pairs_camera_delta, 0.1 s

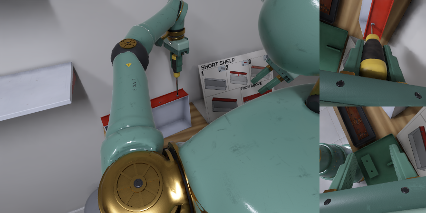R 371 -79 702, -61 61 50, -5 -66 75, 54. L 68 -161 761, 8 75 65, -47 -55 69, 29. Base. Camera 1568, -7 -75 -66

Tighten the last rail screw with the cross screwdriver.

R: position x=+0 y=+0 z=+0 | L: position x=+0 y=+1 z=+3 rotation rx=+2.2 ry=+22.1 rz=+19.2 grip=-29 | base forward=+0 left=+0 turn_left=+0.0
